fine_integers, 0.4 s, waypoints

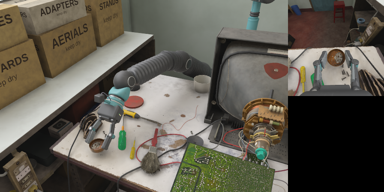R 805 527 46, 60 60 -53, 71 -71 0, 52. Camera 816 1110 591, -24 -80 -55, -95 32 -4
80486,52662,4643,-22762,-9437,-12573,5182

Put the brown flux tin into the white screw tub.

68108,45283,6467,-22014,-10425,-12173,4718
